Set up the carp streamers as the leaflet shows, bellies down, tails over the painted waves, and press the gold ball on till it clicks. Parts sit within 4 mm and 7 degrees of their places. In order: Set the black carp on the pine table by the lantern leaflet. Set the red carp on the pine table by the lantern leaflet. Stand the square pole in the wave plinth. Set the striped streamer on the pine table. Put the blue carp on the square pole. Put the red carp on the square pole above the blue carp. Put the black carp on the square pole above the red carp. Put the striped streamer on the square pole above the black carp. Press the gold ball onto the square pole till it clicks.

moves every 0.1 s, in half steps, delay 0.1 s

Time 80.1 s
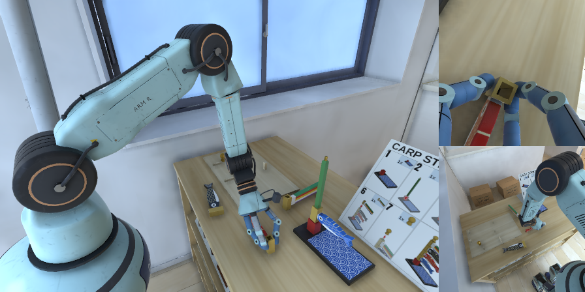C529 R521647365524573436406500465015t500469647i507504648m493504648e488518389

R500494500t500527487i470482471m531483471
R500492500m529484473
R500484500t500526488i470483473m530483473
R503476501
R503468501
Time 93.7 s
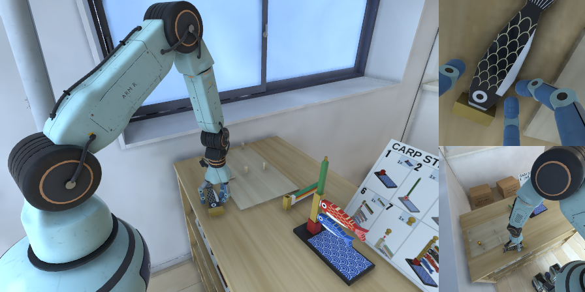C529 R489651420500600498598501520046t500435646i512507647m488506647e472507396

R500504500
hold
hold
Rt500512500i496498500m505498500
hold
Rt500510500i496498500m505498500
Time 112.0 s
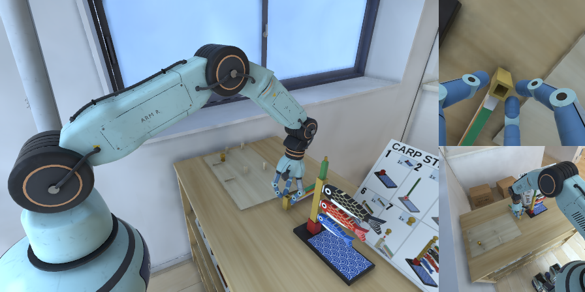C529 R546643411484598491449500586027t500462646i512507647m488507647e497529383

R497514499
hold
R500500500
hold
Rt500504501i495497500m505497500
hold
Rt500505500i495497500m505497500
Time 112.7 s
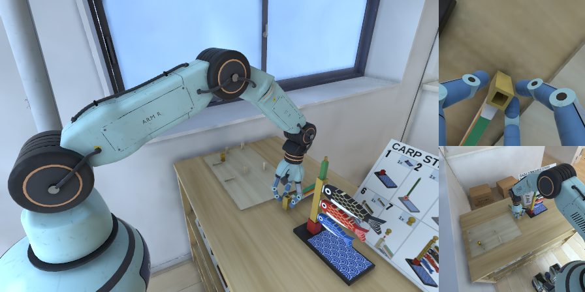C529 R546647411484598491449500586026t500463647i511506647m489507647e497531383

Rt500506499i495497499m505497499
R500498500t500506499
R500496500t500503500
Rt500509497i487493491m513492491
R500498500t500519492i476486481m525486480
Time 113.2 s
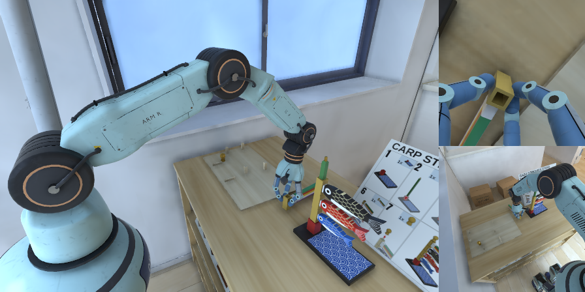C529 R546647411484598491449500586015t500469647i507504648m493504648e497530383

R500498500t500527487i469482471m532482470
R500494500m531483472
R500490500
R500484500i470483473
R500476500
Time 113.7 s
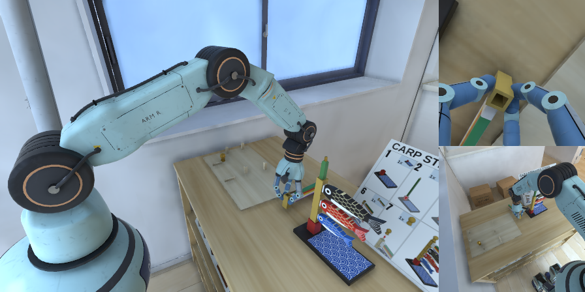C529 R546645411485598491449500586010t500472646i505502646m495502646e497529383

R500468500
R500464500
R500468500
R500472500
R500484500
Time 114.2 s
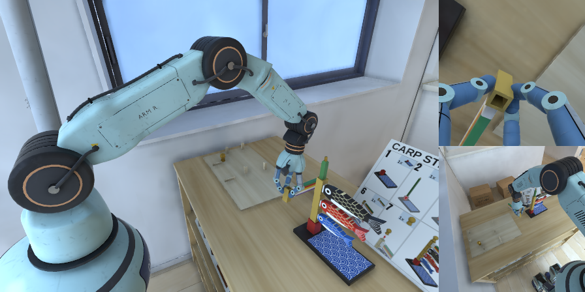C529 R546637411485598491449500586010t500472646i505502646m495502646e495524382

R500494500
hold
hold
R506480498499510498500
R513458495499522498500
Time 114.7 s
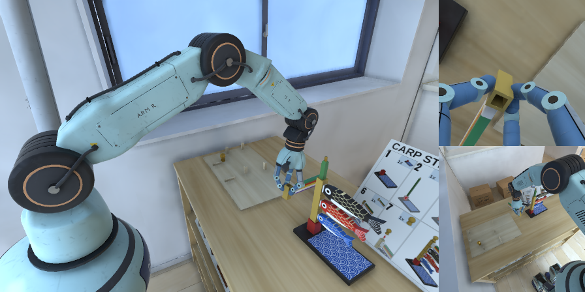C529 R546635411484598491449500586010t500472646i505502646m495502646e495523382

R519432490501530497500
R524412485501536497500
R530392479498542496500
R532382473498544496500
R533378471498548496500
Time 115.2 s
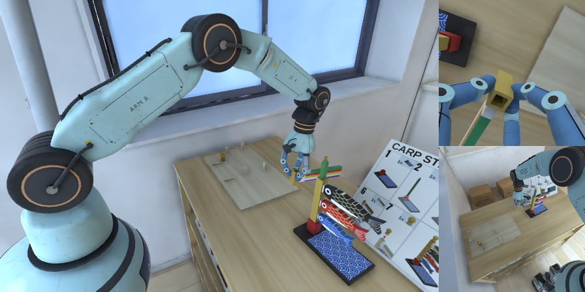C529 R551619408485599495472501596010t500472646i505502646m495502646e492513376

R533376464498552496500
R529384462498554496500
R528390458498554496500
R523406456498554496500
R518420451498556496500
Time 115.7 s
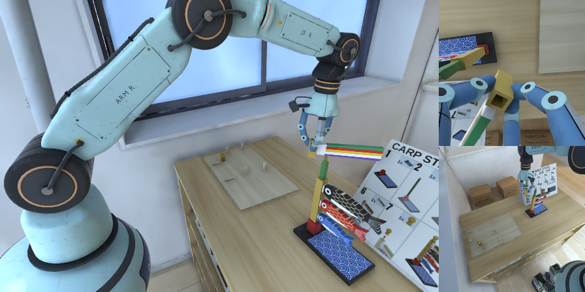C529 R560584398488599501524502597010t500472646i505502646m495502646e488503367

R514436451498556496500
R510450450498554496500
R504470448498554496500
R499488451498552496500
R497504456498548496500
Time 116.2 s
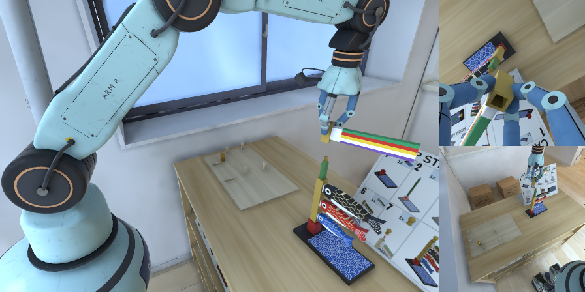C529 R563568385493600504569501572010t500472646i505502646m495502646e484495359

R493516464498540496500
R494524474499530498500
R496526484497518499500
R500518494497508499500
hold
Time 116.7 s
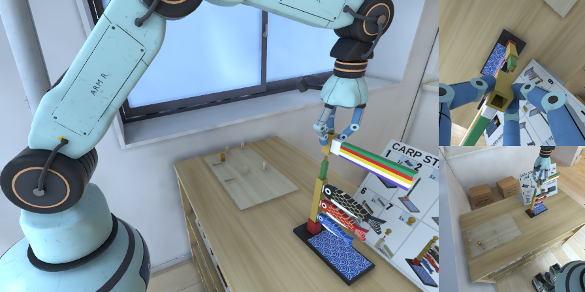C529 R562572376498600505589500545010t500472646i505502646m495502646e481491355

R500500500500500500500
hold
R501500502
R503504512
R504508520500502500500
R504510520
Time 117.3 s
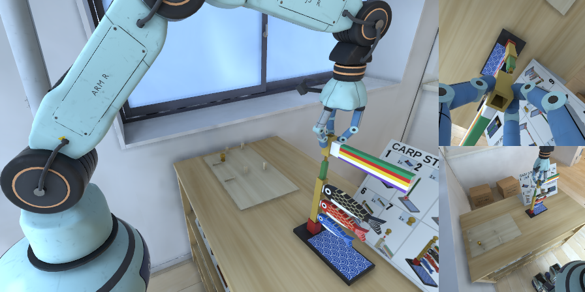C529 R562574377498600505590500544010t500472646i505502646m495502646e481491356

R504514514
R502516506
R501518502
R500518500
R500518500
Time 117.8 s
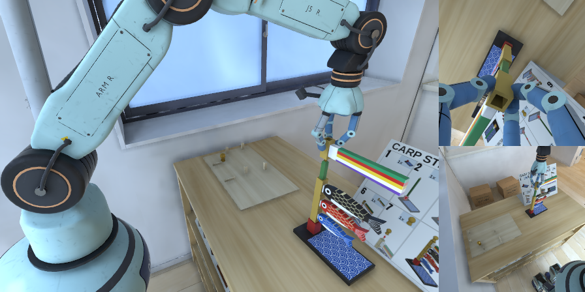C529 R563577380498600505590500543010t500472646i505502646m495502646e483493357

R500518500
R500520500
R500526500
R501532502
R501536502
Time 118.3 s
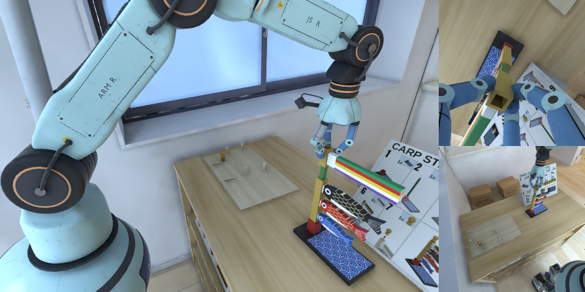C529 R563584380498600505590500543010t500472646i505502646m495502646e484495358

R498534501
R498530501
R500524500
R500520500
R500516500
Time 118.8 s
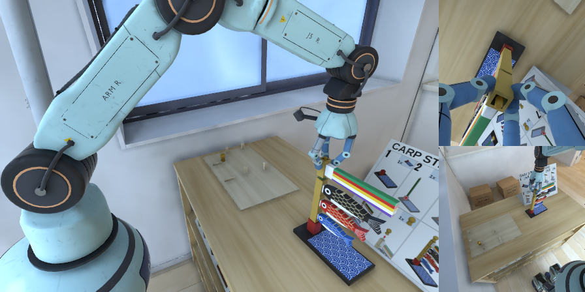C529 R563592380498600505590500544010t500472646i505502646m495502646e486497358

R500510500
R500506500
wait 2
Rt500513495i483490488m517490488
Rt500499500i499500500m501500500
Rt500498500i502501500m498501500
Rt500497500i503502500m497502500
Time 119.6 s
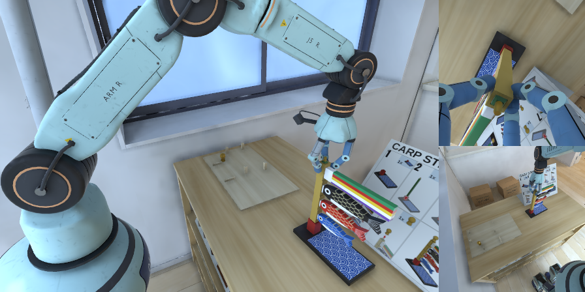C529 R563594380498600505590500544012t500470646i505503646m494503647e487498358

Rt500490500i513507499m487507499
Rt500483501i522513500m477513500
Rt500488501i521512500m479512500
Rt500498500i513508500m487508500
Rt500507500i505503500m495503500
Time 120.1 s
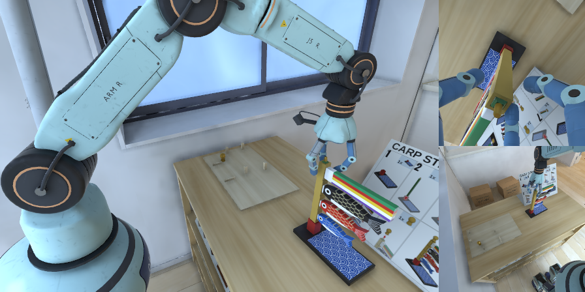C529 R563594380498600505590500544052t500455647i524514646m475514647e487498358

Rt500509500
Rt500508500
hold
hold
hold
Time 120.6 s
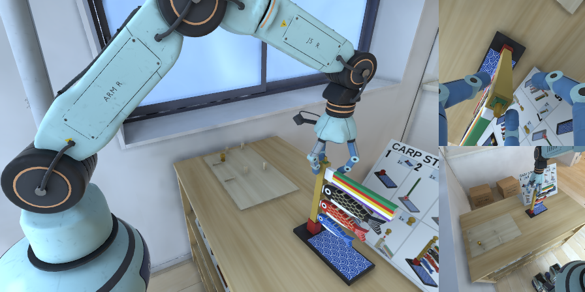C529 R563594380498600505590500544052t500465646i529517646m471517647e487498358

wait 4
R501476497t500498500i502501500m498501500
R501446497
R501420497502498499500
R493410505500496500500
R472424542500488500500
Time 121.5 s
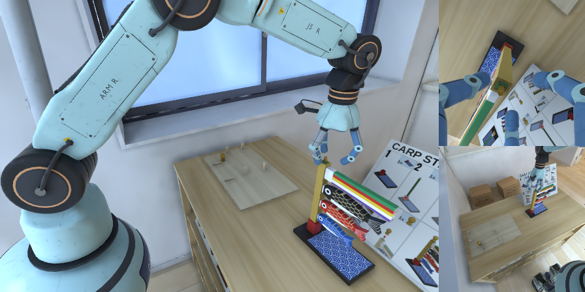C529 R563584380498600505590499544056t500464646i531518646m469518647e484495357

R446456583499480498500
R432492607497478499500
R426516614498480501500
R428532613500480500500
R429538610500482500500
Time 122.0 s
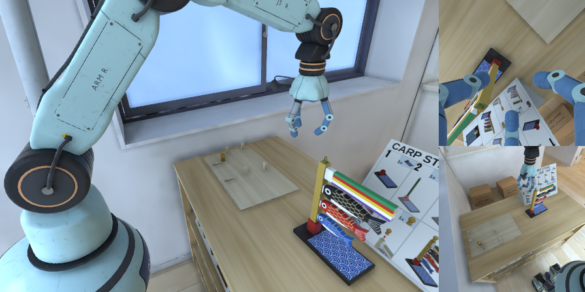C529 R551574397499600504583499556056t500464646i531518646m469518647e475488365

R427544611500482500500
R428546608500482500500
R431548605500484500500
R432550607500484500500
R431552605500484500500
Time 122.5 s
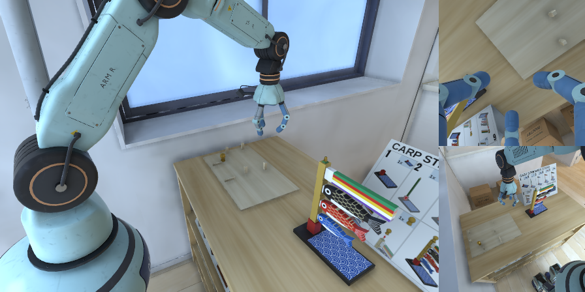C529 R530587430499600502571499570056t500464646i531518646m469518647e470490378

R433554604502484499500
R433556604502482499500
R433558604500482500500
R435558603500484500500
R434560601502484499500
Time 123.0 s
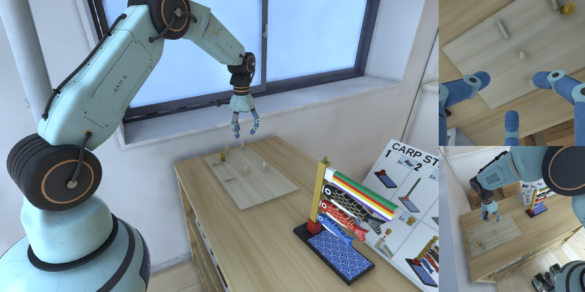C529 R512601458499600501559500581056t500464646i531518646m469518647e467501395

R433564600502482499500
R436564596502484499500
R446562583500486500500
R456558571501486497500
R470550547502488499500
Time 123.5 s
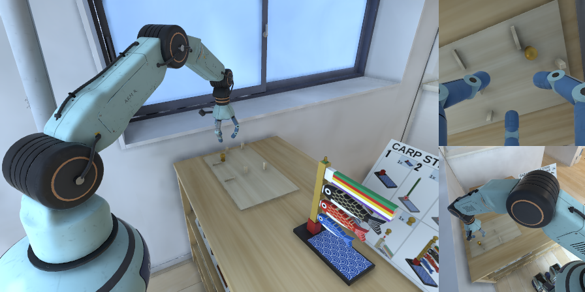C529 R496618484499600500546500589056t500464646i531518646m469518647e461519414

R482542529502492499500
R491524515
hold
hold
hold
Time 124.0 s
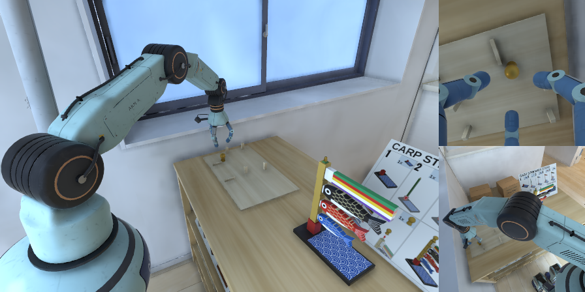C529 R491627492500600500541500591056t500464646i531518646m469518647e459528419

R502500499
hold
R504510500
R510526502498502501500
R510542502
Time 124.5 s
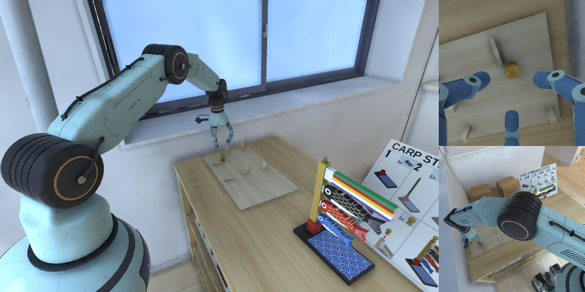C529 R491627492500600501541499591056t500464646i531518646m469518647e460529419

R507554501
R503556501
R500554500
R500546500
R500534500
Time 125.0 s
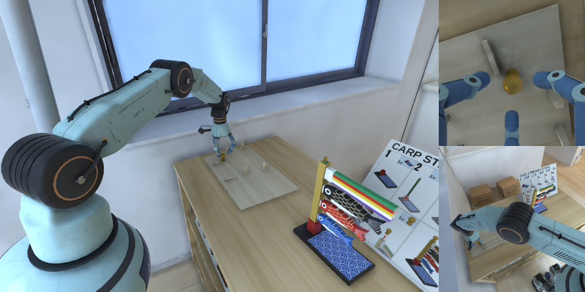C529 R493642492500600499542501591056t500464646i531518646m469518647e461539422

R500522500
hold
hold
hold
Rt500505500i496498500m504498500
hold
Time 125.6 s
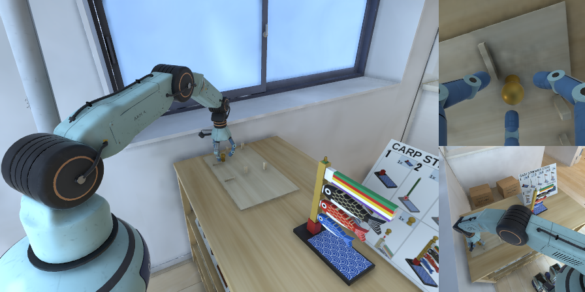C529 R493646492500600500542500591056t500464646i531518646m469518647e461543423

Rt500505500m504498500
Rt500505500i496498500m504497500
Rt500505500i496498500m504497500
Rt500505500m504498500
Rt500505500i497498500m504498500
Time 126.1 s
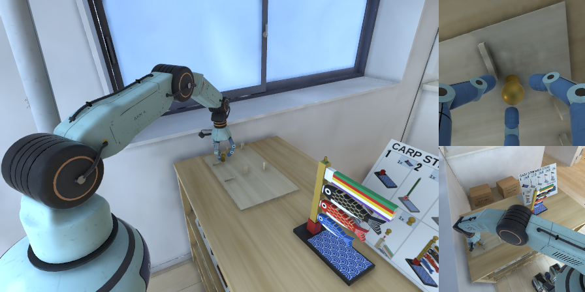C529 R493646492500600500542500591042t500472646i525515646m474514647e461543422

Rt500505500i497498500m504498500
Rt500505500i497498500m504498500
Rt500505500i497498500m504498500
Rt500505500i497498500m504498500
Rt500505500i497498500m504497500
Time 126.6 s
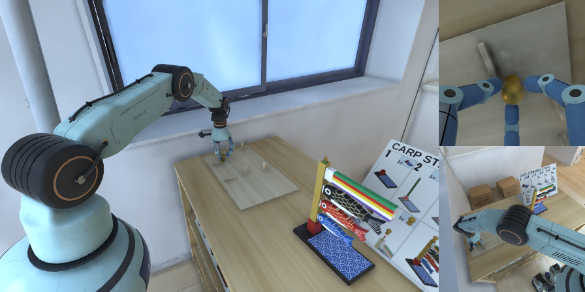C529 R493646492500600500542500591030t500479646i521512646m480512647e461543422

Rt500500501i499499500m502499500
Rt500504498i495497498m507496497
Rt500510494i488493494m514492492
Rt500515492i483490491m519489489
R500496500t500511494i487493493m514491492
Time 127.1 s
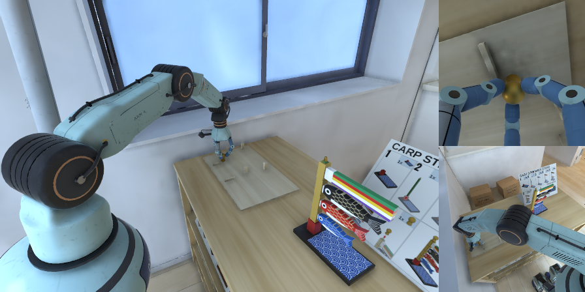C529 R493646492500600500542500591023t500483646i518510646m483510646e461543422

R500490500t500510496
R500484500i488494494
R500480500
R500478500
R500480500
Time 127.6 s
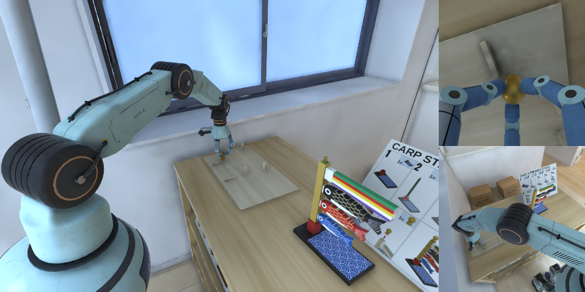C529 R493643492500600500542500591021t500483646i517510645m483510646e461540422

R500486500
R500494500
hold
hold
R510486483500508500500
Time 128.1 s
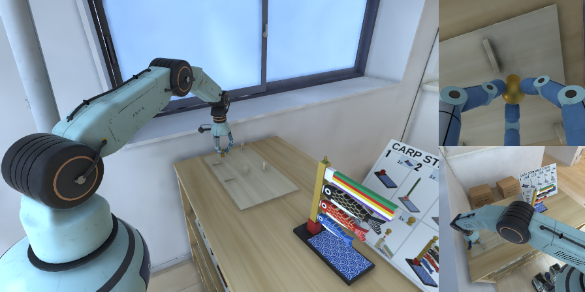C529 R493640492500600500542500591021t500483646i517510645m483510646e461538422

R520470465500514500500
R529454451500516500500
R536446437500516500500
R544436425500516500500t500512494i486493493m515489491
R550428414498518501500t500511494i487494493m514490492
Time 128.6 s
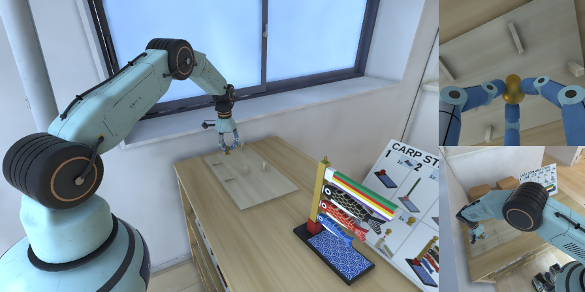C529 R500629480500600500553499585021t500483646i517510645m483510646e464525415

R552428411498520501500t500513493i485492492m516489490
R554430408498520501500t500514493i483491491m518488489
R554432406498518501500t500515492i483490490m519488488
R555430403498518501500
R555432403498520501500
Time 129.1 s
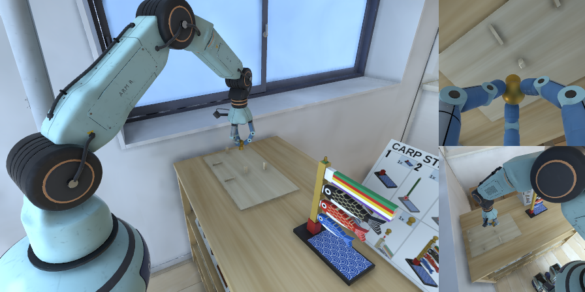C529 R514610455500600501567499574021t500484645i517510645m483510646e469505398

R555436405498520501500
R555438405497518499500
R557438402497518499500
R558438400498518501500
R556442401498518501500
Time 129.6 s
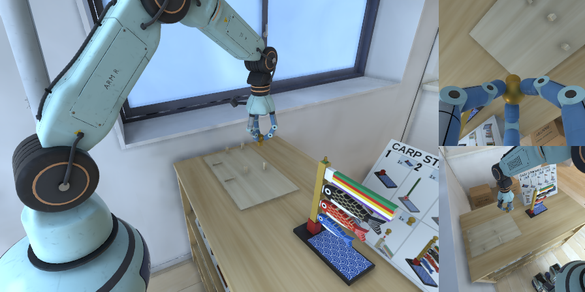C529 R529593429500600500579500561021t500484645i517510645m483510646e470492380

R556446401497518499500
R558446400497520499500
R559450397498520501500
R561452396498520501500
R559458397497520499500
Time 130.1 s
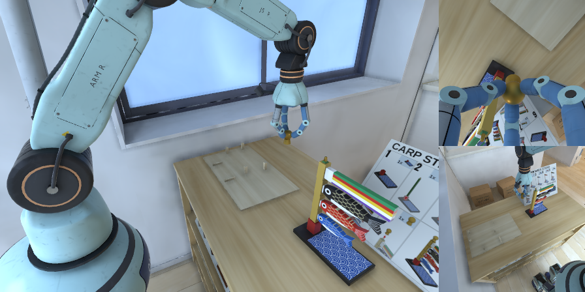C529 R542580404500600500588500548021t500484645i517510645m483510646e471486367

R558464400497520499500
R551474409499520498500
R545486422499518498500
R532502443498514501500t500512494i486492493m516489491
R523514462498510501500t500510496i489494495m513491493
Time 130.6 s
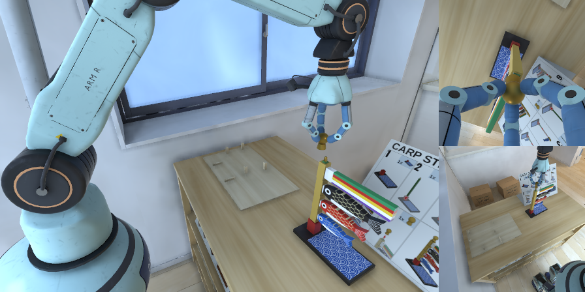C529 R557571377500600499595500530021t500484645i517510645m483510646e476487357

R511512480497506499500
Rt500510495
hold
hold
R501504513502500499500
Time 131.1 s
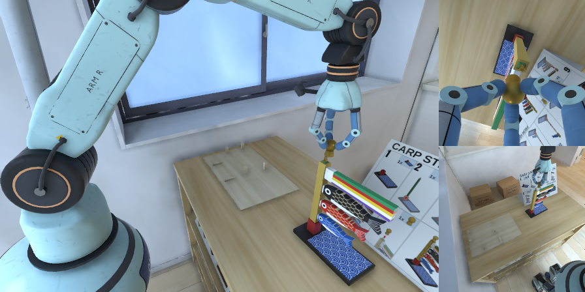C529 R559573373500600498597500526021t500483646i517510645m483509646e478489356

R503508523
R503514523
R502516514
R500510504502500499500
hold
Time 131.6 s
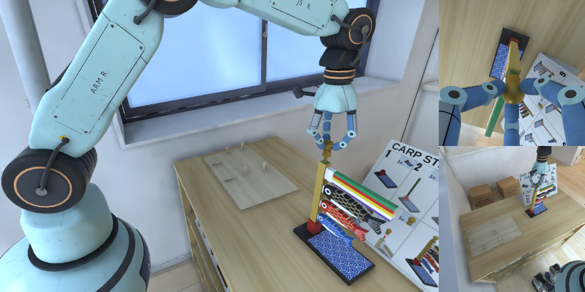C529 R560576378500600499597500526021t500483646i517510645m483509646e479490357

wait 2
R501500502
R500502500
R500506500499500503500
R500508500
R500510500
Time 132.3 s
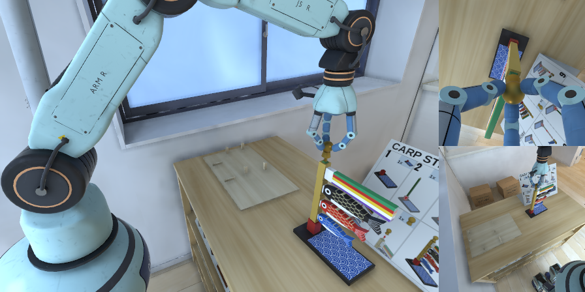C529 R560577378500600500597500526021t500483646i517510645m483509646e479490357

R500510500
R503508501
R503508501
R503508501
R501506502
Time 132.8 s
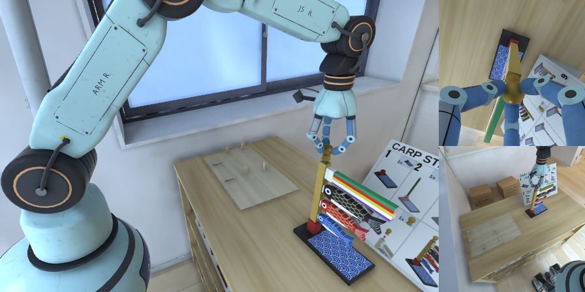C529 R560579378500600499597501526021t500483646i517510645m483509646e481491358

R501506502
R500508500
R500508500t500511495i488493494m515491492
R500510500t500513494i486492493m517490491
R500512500t500515493i484490491m519489489
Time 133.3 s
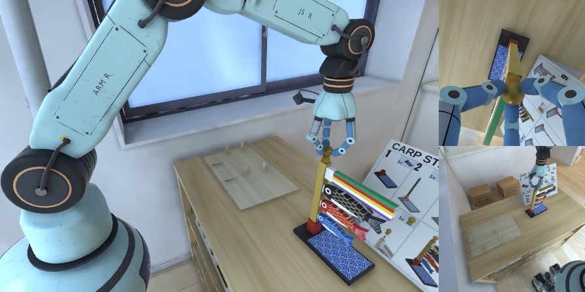C529 R560580378500600499597500526021t500483646i517510645m483509646e481492358

R500500500t500515492i483490491m520488488
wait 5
Rt500513493i485491492m518489490
R500502500t500506497i493496497m508495496
Rt500499500i501500500m499500500
Rt500498500i502501500m498501500
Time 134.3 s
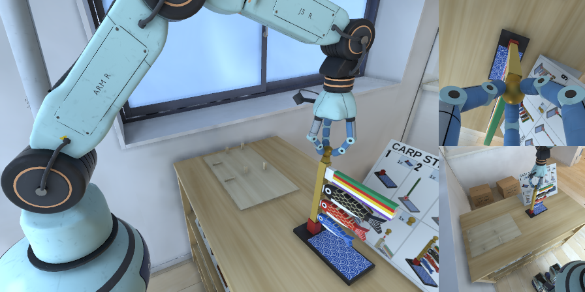C529 R560580378500600499597500526021t500483645i517509645m483510646e481492358

Rt500496500i504502500m497502500
Rt500485500i512507501m489507500
Rt500483500i513508501m487508500
Rt500489501i508505501m491505501
hold
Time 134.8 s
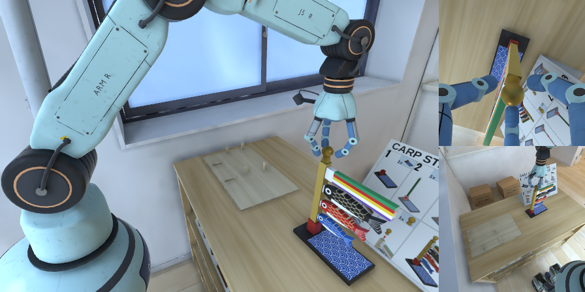C529 R560581378500600499597501526045t500469646i527515646m474515646e481492358

Rm500500501
Rm501500500
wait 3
R500480500
R497458499
R490440498
